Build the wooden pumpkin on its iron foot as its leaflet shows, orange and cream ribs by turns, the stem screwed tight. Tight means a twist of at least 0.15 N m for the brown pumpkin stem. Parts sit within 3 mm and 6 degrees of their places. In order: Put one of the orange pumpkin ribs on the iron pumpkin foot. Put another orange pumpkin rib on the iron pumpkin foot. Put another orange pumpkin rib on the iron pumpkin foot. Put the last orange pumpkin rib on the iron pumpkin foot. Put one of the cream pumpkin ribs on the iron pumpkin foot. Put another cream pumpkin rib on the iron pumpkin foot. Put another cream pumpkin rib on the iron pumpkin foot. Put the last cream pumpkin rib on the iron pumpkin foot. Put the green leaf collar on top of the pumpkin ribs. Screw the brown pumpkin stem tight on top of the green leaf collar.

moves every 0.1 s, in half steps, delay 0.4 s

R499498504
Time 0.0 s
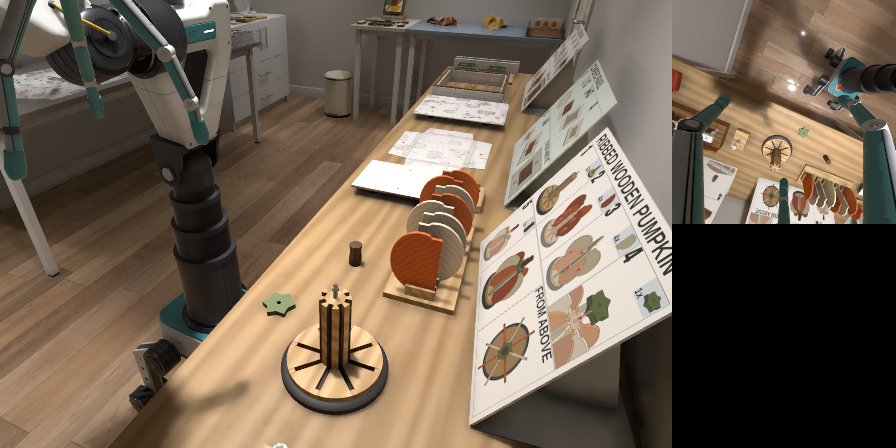C532 R438543358500600500546500589175t500404700i583548700m417548700e351471381

hold
R498500501
R494504498501502496500e487522486
R491512495503504495500e477538477
R487518494506506491500e469556469
R488528492508508492500e467570460
R489534493509510490500e465584453
R495542495509508488500e467598447
R502548499512508487500e472612441
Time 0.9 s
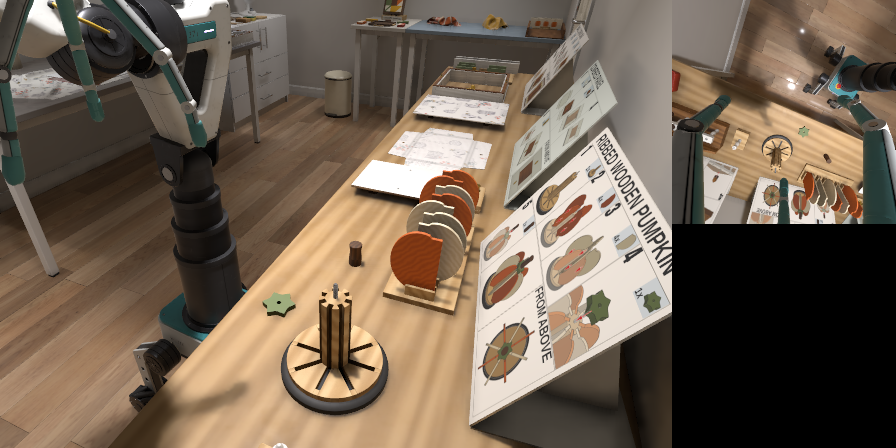C532 R437544358502600501547498588175t500404700i583548700m417548700e349473380

R512554503512506487500e484624436
R525558507511504489500e498632431
R540560515511502489500e513636429
R554558521511500489500e532636428
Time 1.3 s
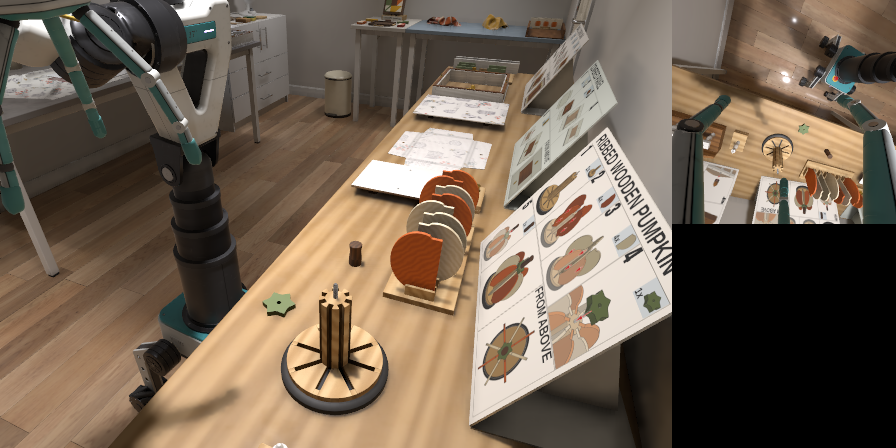C532 R436550356508599507551490585175t500404700i583548700m417548700e344485373

R566554530509496488500e550632431
R581546538507494489500e566624433
R589538547503490490500e586610436
R598528553501488490500e598596444
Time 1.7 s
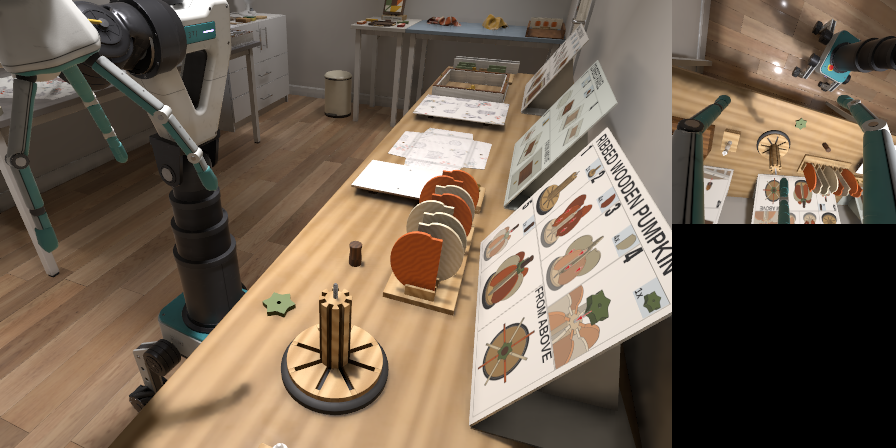C532 R440560358515598513552480583175t500404700i583548700m417548700e343505362

R600520558498488491500e605578450
R599510562496488491500e612558460
R597500563492488492500e613542466
R591492564489486493500e613528472
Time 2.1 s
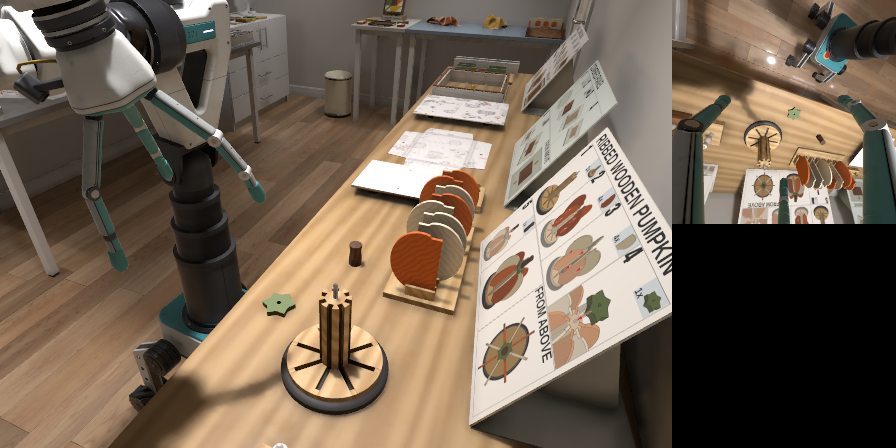C532 R451568363520596518549474583175t500404700i583548700m417548700e353527351

R581488561488488492500e605520481
R572486557488488492500e592508488
R561484552489490493500e579504492
R550484545489492493500e563494496
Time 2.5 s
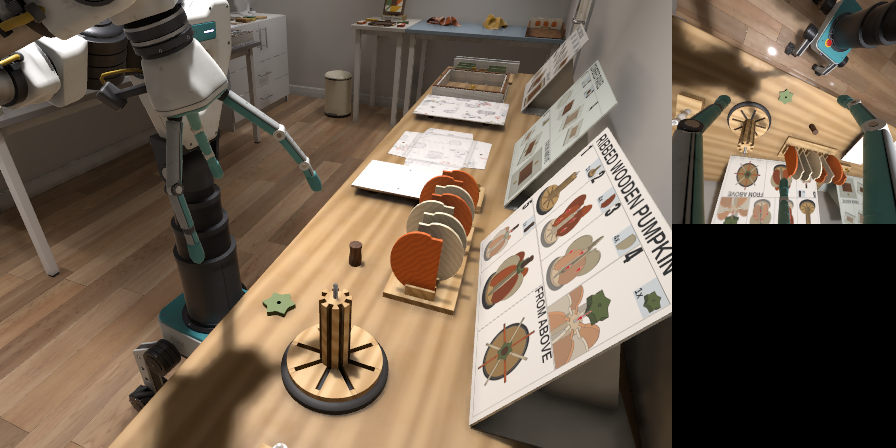C532 R470570373524596517541474588175t500404700i583548700m417548700e373539343

R540486538
R528488528495496497500
R514492518497498497500
hold
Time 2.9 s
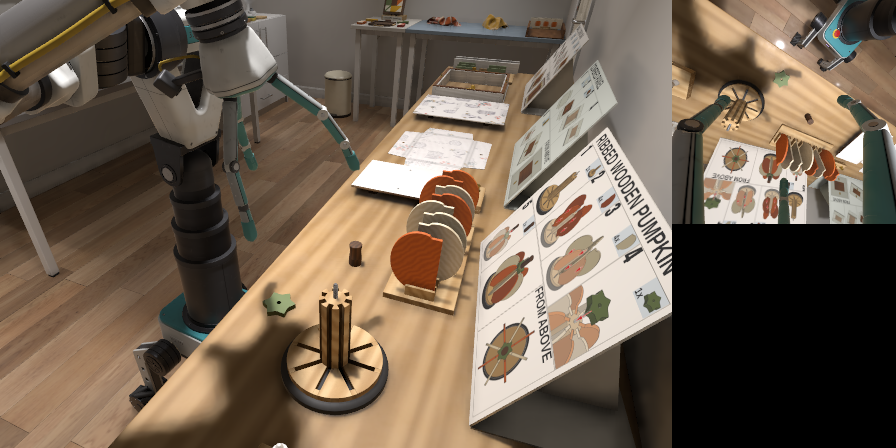C532 R481568381526596513534479592175t500404700i583548700m417548700e391541340

hold
hold
hold
hold
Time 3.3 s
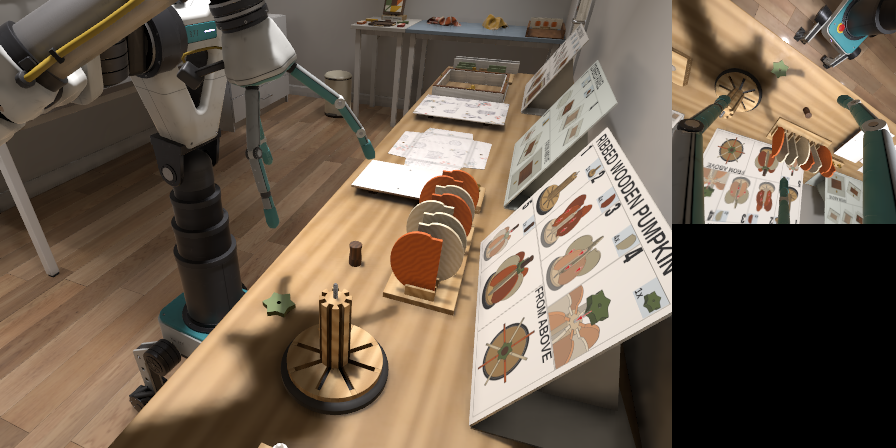C532 R486567385528596510531481593175t500404700i583548700m417548700e399541340

hold
R499496504
R498496506
hold
R498496506
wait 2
R511496505499500502500
R527496507498500506500t500503500i498499500m502499500
R563496511497500512500t500508500i493496500m507496500e585486506
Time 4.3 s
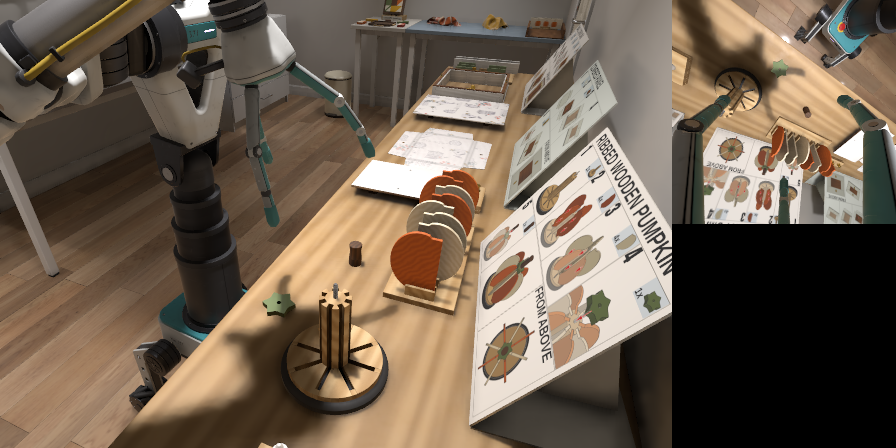C532 R486567386528595510531481593175t500404700i583548700m417548700e399541340

R600498512493502519500t500512500i490494500m510494500e619462511
R638498519491502525500t500511500i490495500m510495500e652428527
R664502521488502528500t500511500i490495500m509495500e672404546
R670520521488502528500t500511500i491495500m509495500e672412563
R663546519487502525500t500511500i491494500m509494500e657436571
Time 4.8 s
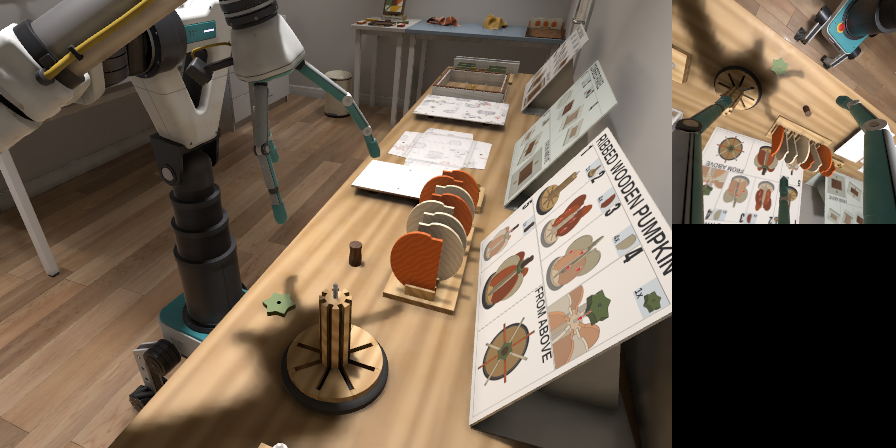C532 R488566386527596510531481593175t500406700i582547700m418547700e405540340

R629578514490502520500t500511500i491494500m509494500e622480562
R593598508492502514500t500511500i490494500m509494500e585514546
R553596504t500511500i490495500m510495500
R524580502t500511500i490495500m510495500
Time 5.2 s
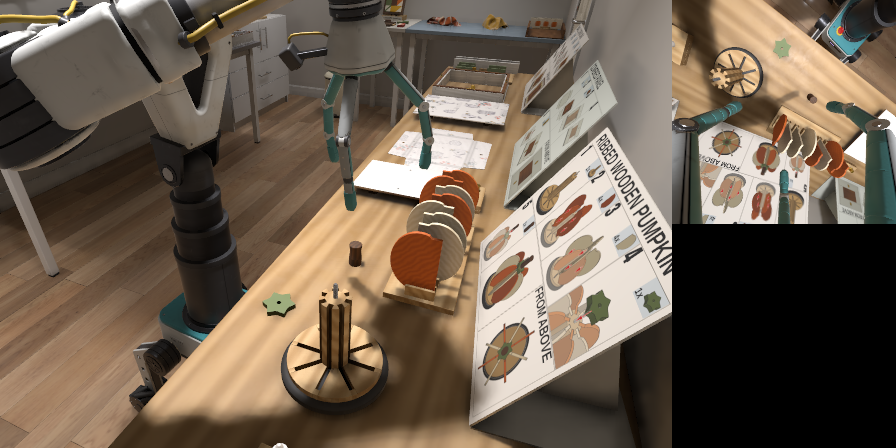C532 R509567388513599506534490594144t500422700i568539700m432540700e432527347

R508550502t500511500i490494500m510495500
R499526504t500511500i490494500m510494500
Rt500512500i490494500m510494500
Rt500512500i490494500m510494500
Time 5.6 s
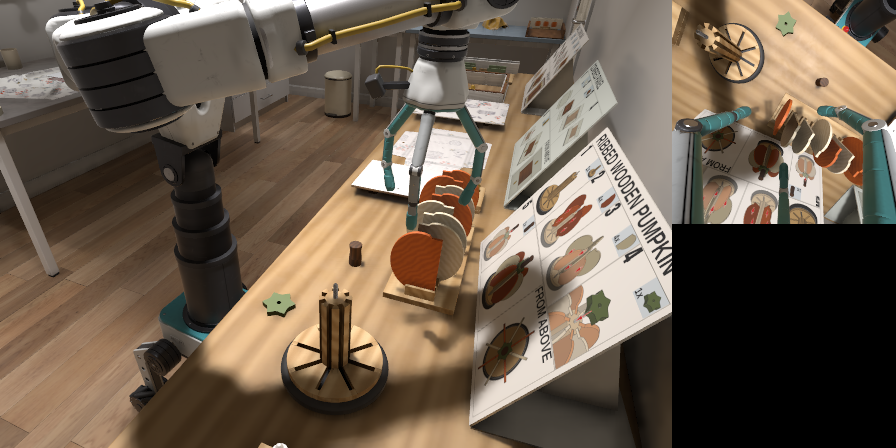C532 R529579390500600501536499593115t500437700i555532700m444532700e450526356

Rt500512500i490494500m510494500
Rt500512500i489494500m511494500
Rt500513500i489494500m511494500
Rt500513500i489494500m511494500
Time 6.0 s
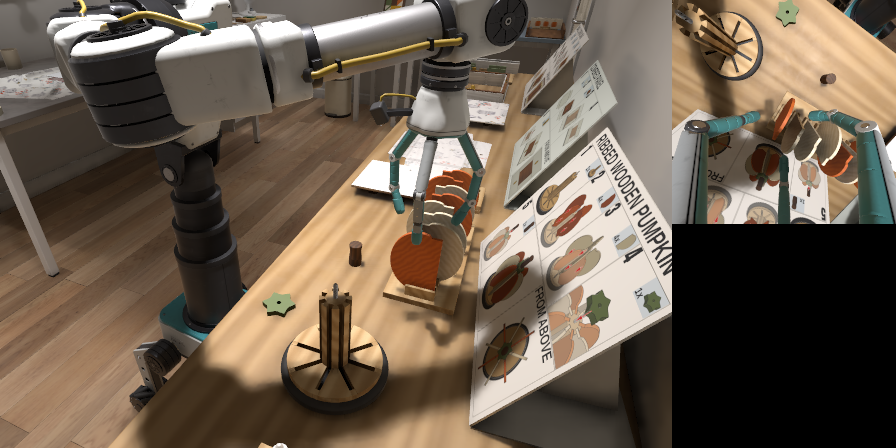C532 R531588390500600500536500593081t500454700i541524700m459524700e450529356

Rt500511500i489493500m511493500
Rt500506500i495497500m505497500
R499498502i495497500m505497500
R499502502t500504498i495497498m505497498
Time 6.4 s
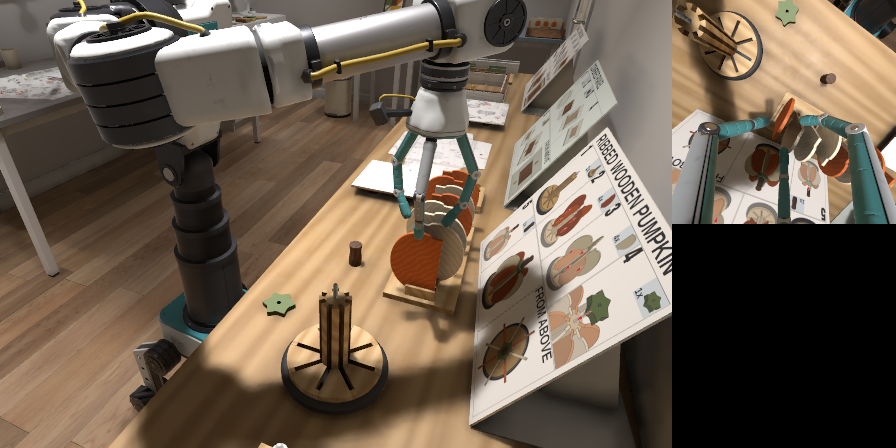C532 R531588390500600500536500593049t500471700i527516700m472516700e450529356

R499506502t500501500i498499500m503498500
R497516503t500499500
R497522503t500498501
R497530503
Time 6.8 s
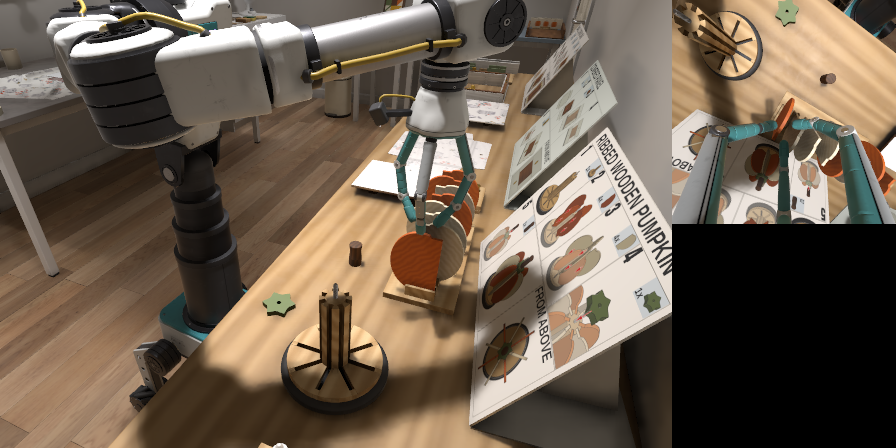C532 R531588390500600500536500593027t500481700i518510700m482511700e450529356

R499530504t500503500i497498500m503498500
R499524504t500505500i495497500m505497500
R499516504t500505500i495497500m505497500
Rt500505500i495497500m505497500
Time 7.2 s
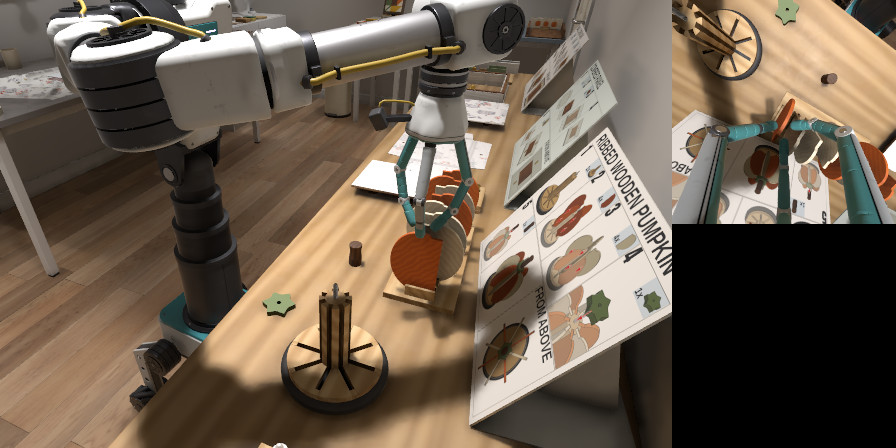C532 R531591390500600500536500593023t500482699i516509700m485509700e450530356

R499502502t500505500i495497500m505497500
Rt500505500i495497500m505497500
Rt500500499i495497499m500500499
Ri494496499
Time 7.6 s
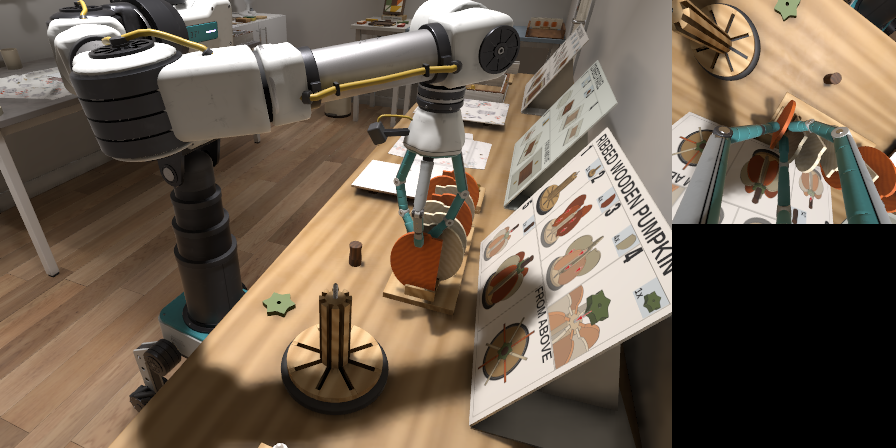C532 R531595390500600500536500593015t500486700i512507700m488507700e450532355

Rt500515494i485490492m517489492
R499490504t500529489i473483485m531481484
R499480504t500536484i465477477m540477476
R499450504t500534484i463477475
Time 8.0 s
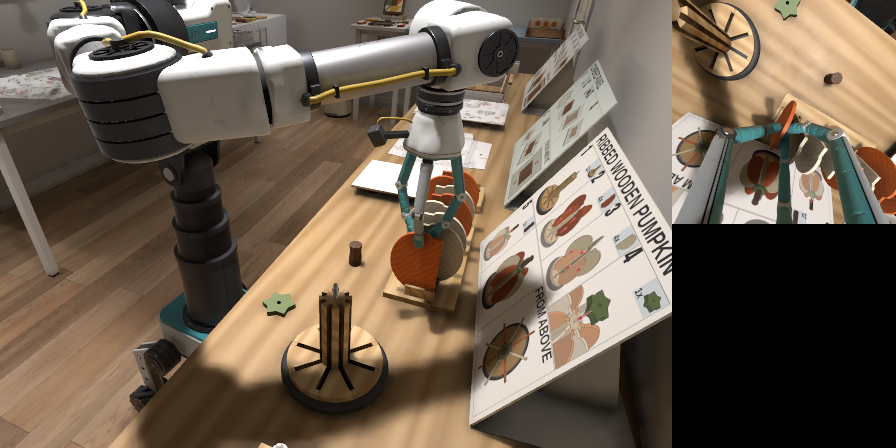C532 R531596390500600500536500593006t500489700i507505700m493505700e450533355

R499418504t500532485i464477476
R499378502
R499350502e508424515
R498346501e507402521
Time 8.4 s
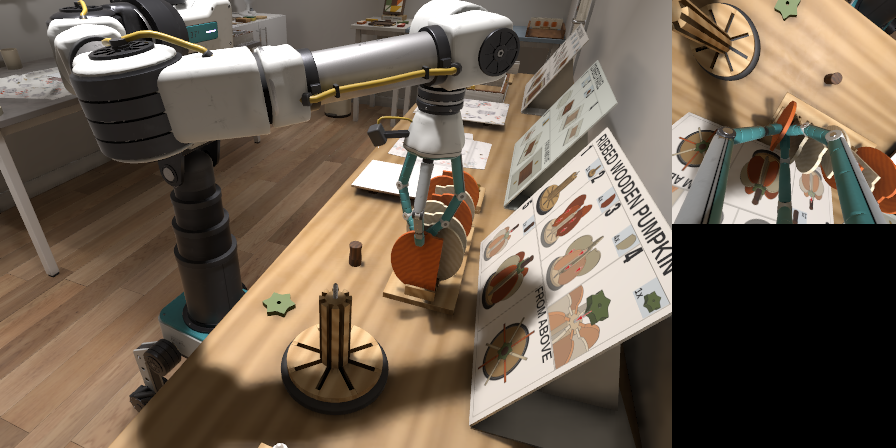C532 R531595390500600500536500593000t500492699i503504699m496504698e450532355

R494358500e499394520
R480394490
R459432476
R430466452499502502500e426470466
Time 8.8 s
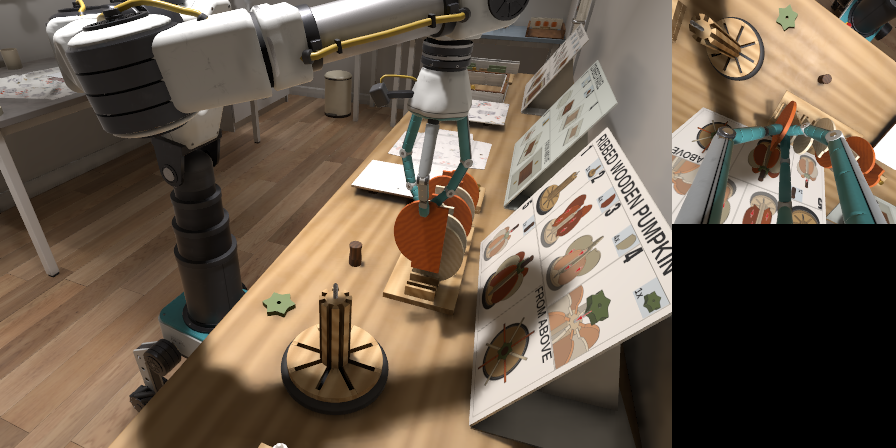C532 R531579390500600500536500593000t500492698i503504699m496504698e451525357

R399484427e394482449
R375492410e369494440
R357496401e353514438
R357498399
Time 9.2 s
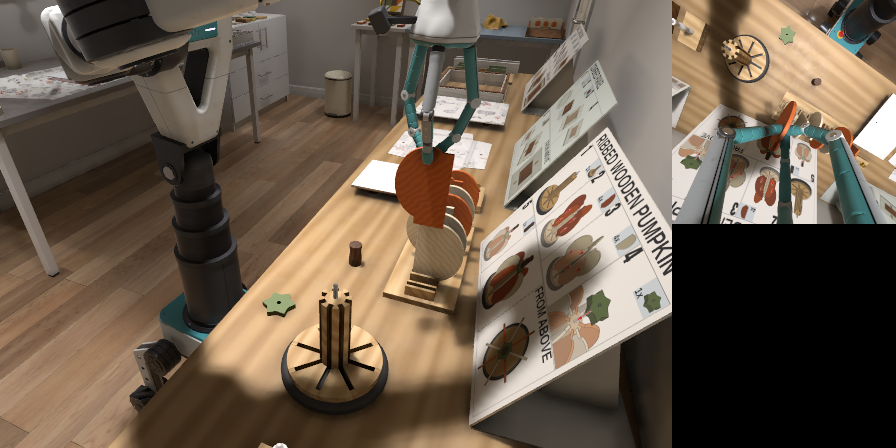C532 R530561389500600500536500593000t500492698i503504699m496504698e448511358

R362496405
R383500421
R409506438
R442514462
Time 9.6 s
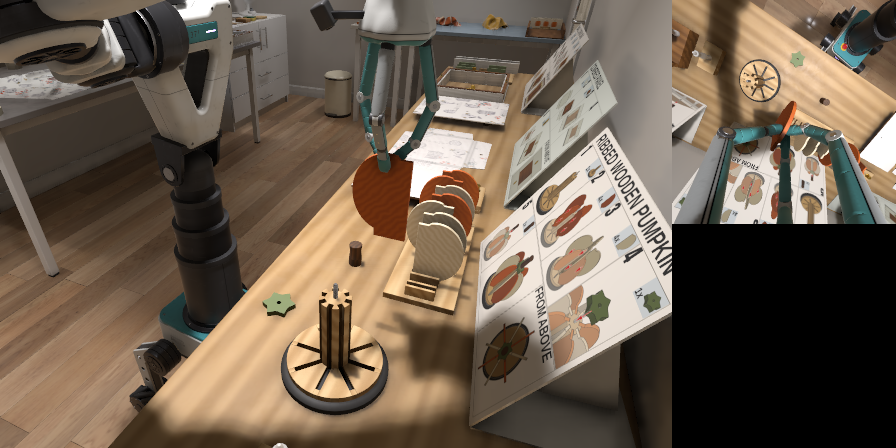C532 R511558375500600500537500593000t500492698i503504699m496504698e429509349

R470520481
R487522494
R496520501
R499514504
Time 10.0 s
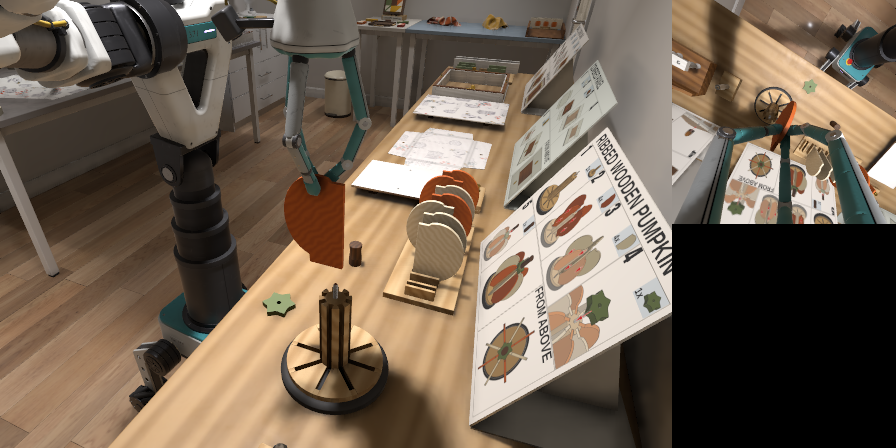C532 R491559360500600500537500593000t500492698i503504699m496504698e408513343

R499508504
hold
hold
hold
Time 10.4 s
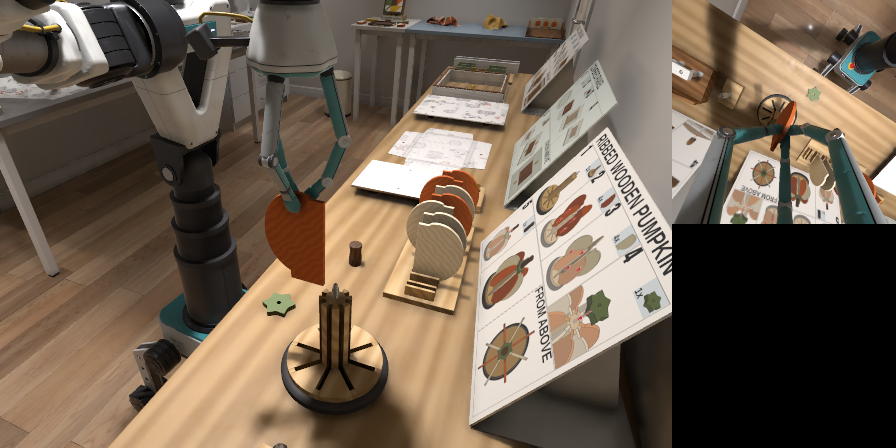C532 R487562357500600500536500593000t500492698i503504699m496504698e404516342

hold
R499500502
R501504502502498499500
R501508502
R499510502
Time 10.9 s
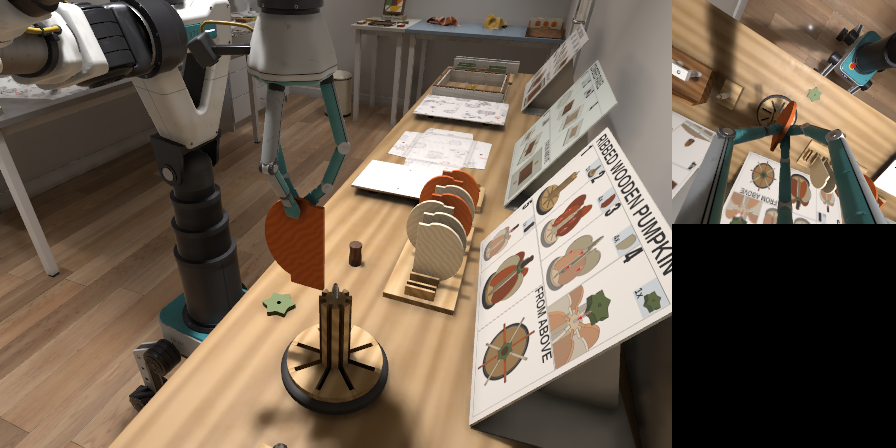C532 R487564357499600500537500593000t500492698i503504699m496504698e404516342

R499512504
R499512504
R499512504
hold
hold
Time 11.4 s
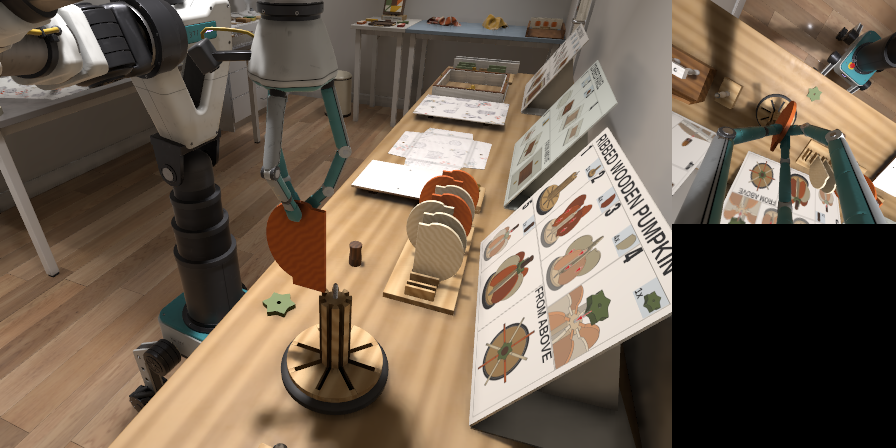C532 R487565357500600501536499593000t500492698i503504699m496504698e404517342

hold
hold
R499510504
R499526502
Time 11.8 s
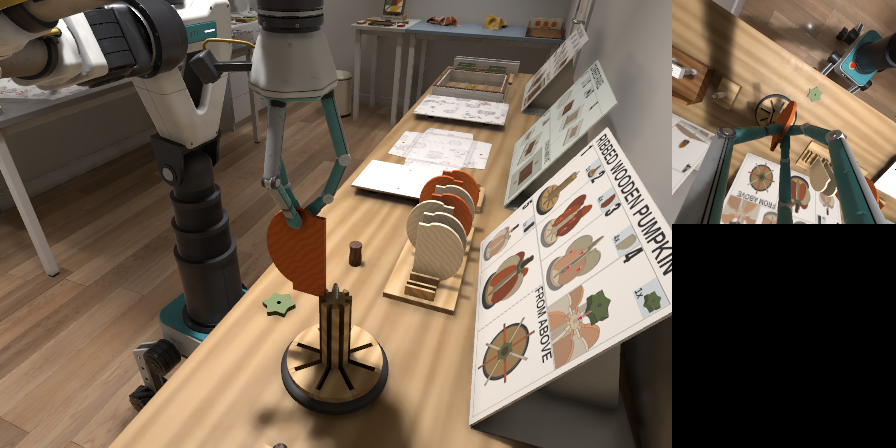C532 R487567357500600501536499593000t500492698i503504699m496504698e403518341

R499554502
R499578502501500498500e479524494
R499594502
R499596504
R499584504
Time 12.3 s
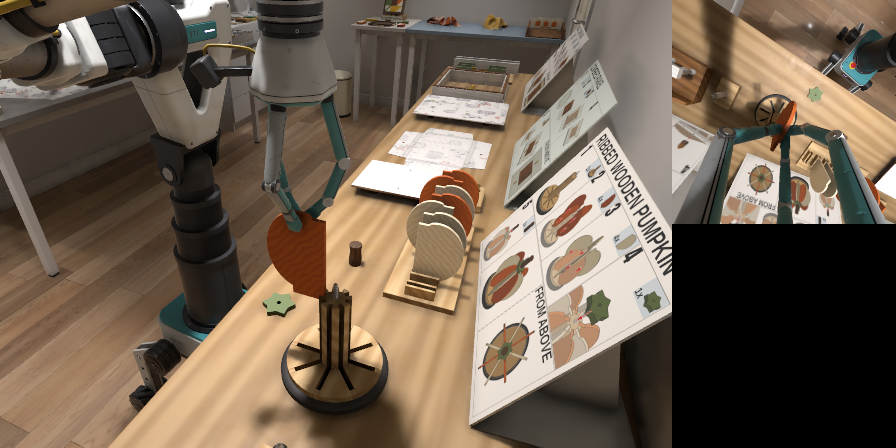C532 R487569357500600501536499593000t500492698i503504699m496504698e403519341

R499570504
R499548502
R499532502
R499520502499500498500
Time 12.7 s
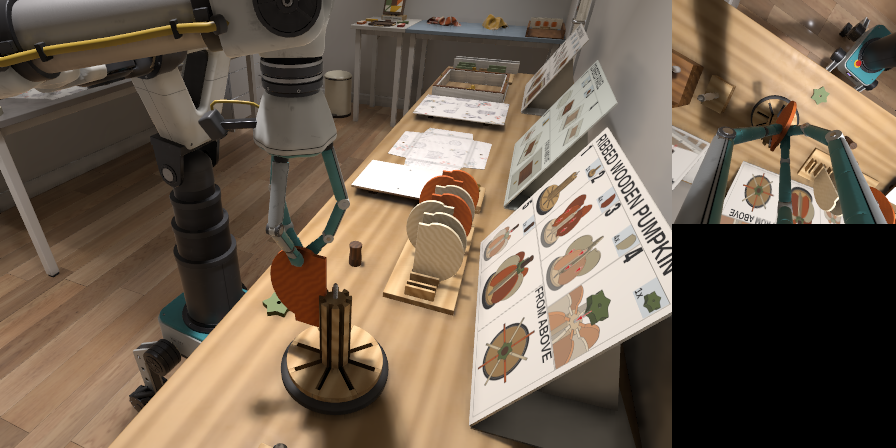C532 R487581357500600501536499593000t500492698i503504699m496504698e401523341

R499516504
R499510504
R501506504
hold
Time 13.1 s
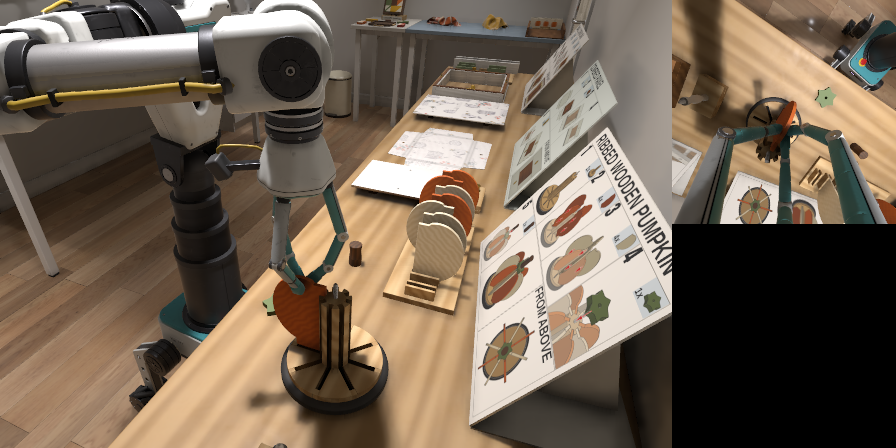C532 R487593357501600502536498593000t500492698i503504699m496504698e400526340

R499500502
hold
hold
Rt500516494i481487490m520487491
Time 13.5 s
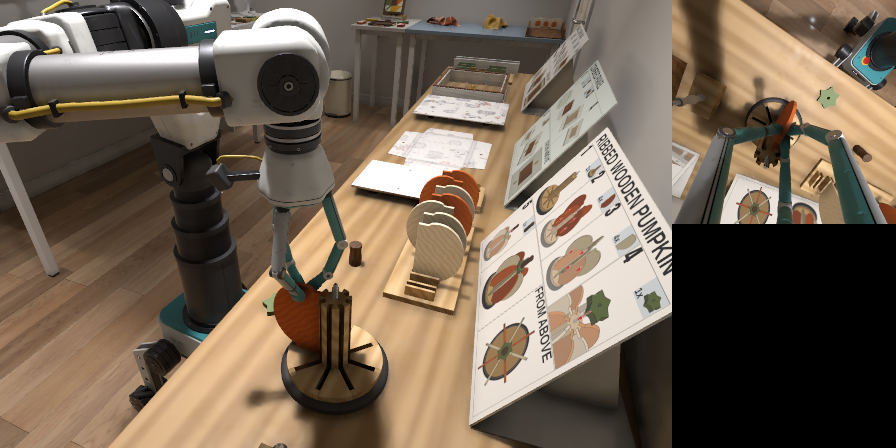C532 R487595357501600501536499593000t500492698i503504699m496504698e399527340

Rt500499500i500500501m500500501
Ri501500500m499500500
Rt500499500i501500500m499500500
Rt500499500i501500499m499500499
R499498504t500498499i502501499m498501499
Rt500492500i510504500m491504500
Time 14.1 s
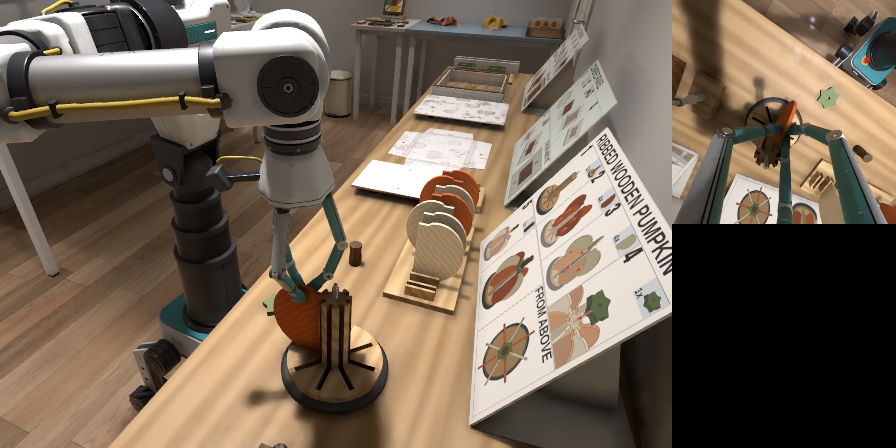C532 R487596357502600501536498593004t500490699i505505700m495505699e399527340

Rt500492501i511504500m490504501
Rt500495501i507502500m493502501
Rt500500501
Rt500501500
R500496506
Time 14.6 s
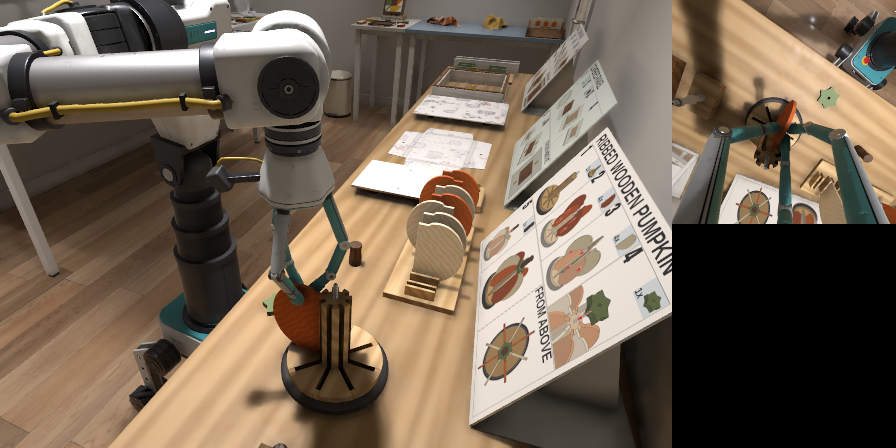C532 R488596357501600501536499593012t500486698i509507699m491507699e399527340

R500488506t500497500i503501500m497501500
R500472506
R501452504
R503432505
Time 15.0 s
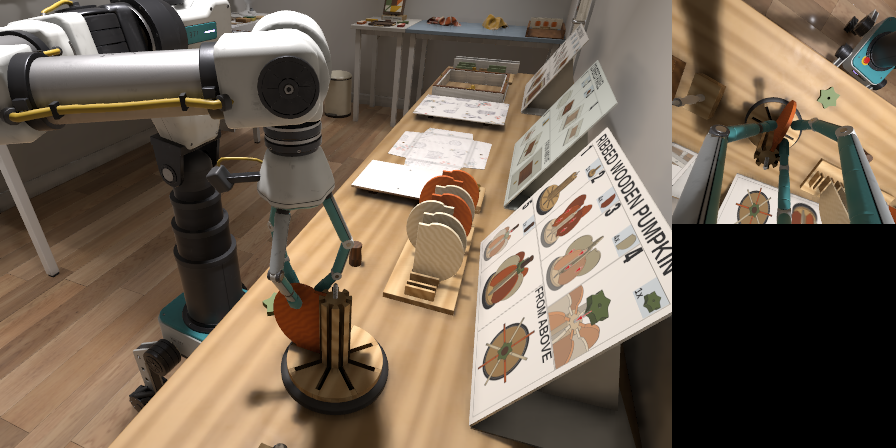C532 R488596357501600501536499593024t500481700i516510699m484509699e399527340

R510428515
R527442530
R551462557t500502499i498499499m502499499e566478508
R579480583499500502500t500508497i491495497m509495497e596476513
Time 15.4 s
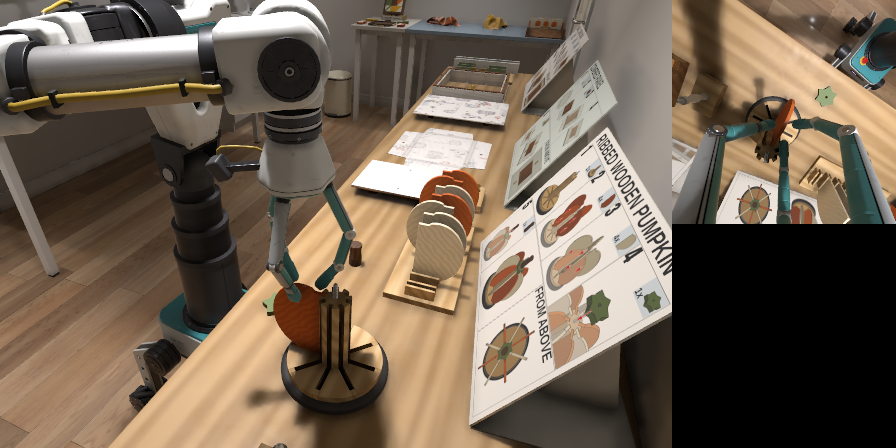C532 R488591358502600501536498593030t500479700i519511699m482510699e400526340

R604492607t500501500i500501500m501500500e622474523
R618496623t500507498i491495497m509495497
R626498631t500498502i502501502m497502502
R628498634t500504499i494496499m507496499
